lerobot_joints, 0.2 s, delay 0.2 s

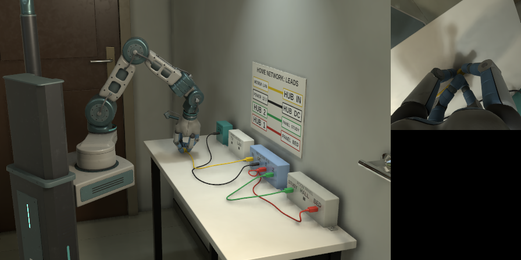R joints -43 88 24 113 -26 48 -5, 488 -36 28, 12 30 -95, 93 -36 0, 10, tips 0 -10 160, 30 0 158, 0 19 161, 12 0 137. Torso joints 540. Base. Camera -939 -1351 666, 72 63 -28, 66 -75 0
{"j1.pos": -43.0, "j2.pos": 87.9, "j3.pos": 24.3, "j4.pos": 112.9, "j5.pos": -26.0, "j6.pos": 47.5, "j7.pos": -5.2, "grip.pos": 6, "thumb_x.pos": 0.0, "thumb_y.pos": -10.3, "thumb_z.pos": 159.9, "index_x.pos": 30.2, "index_y.pos": 0.0, "index_z.pos": 157.5, "middle_x.pos": 0.0, "middle_y.pos": 18.7, "middle_z.pos": 161.1, "ring_x.pos": 11.7, "ring_y.pos": 0.0, "ring_z.pos": 137.1, "t1.pos": 539.7, "forward.pos": 0.0, "left.pos": 0.0, "turn_left.pos": 0.0}

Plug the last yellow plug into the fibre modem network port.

{"j1.pos": -34.2, "j2.pos": 89.5, "j3.pos": 27.9, "j4.pos": 113.0, "j5.pos": -42.4, "j6.pos": 50.2, "j7.pos": -3.5, "grip.pos": 0, "thumb_x.pos": 0.0, "thumb_y.pos": -1.0, "thumb_z.pos": 154.6, "index_x.pos": 30.1, "index_y.pos": 0.0, "index_z.pos": 157.5, "middle_x.pos": 0.0, "middle_y.pos": 7.3, "middle_z.pos": 156.7, "ring_x.pos": 11.3, "ring_y.pos": 0.0, "ring_z.pos": 136.9, "t1.pos": 539.8, "forward.pos": 0.1, "left.pos": 0.0, "turn_left.pos": 0.0}
